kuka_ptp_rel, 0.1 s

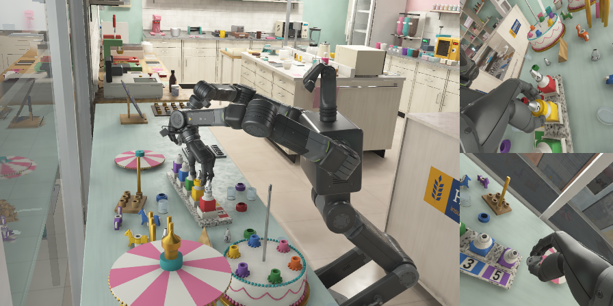R joints 113 36 -88 89 79 -73 42, 595 -130 157, 0 1 -100, 97 24 0, 13, tips 15 33 124, 24 60 125, 7 61 125, -10 43 56, -22 42 51. L joints 126 6 -131 62 128 -113 170, 518 157 110, 0 1 -100, 67 -74 -1, 32, tips 15 -24 124, 24 -70 125, 6 -71 125, -10 -40 62, -21 -39 56. Torso joints 216. Base. Camera 548 1541 724, -9 -93 -35, -100 8 5

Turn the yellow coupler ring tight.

R: GRIP(0.0)
L: GRIP(17.0)
L: SET_ring({ring_x 0.1, ring_y 0.1, ring_z -1.7})
L: SET_little({little_x -0.7, little_y -0.1, little_z -1.0})
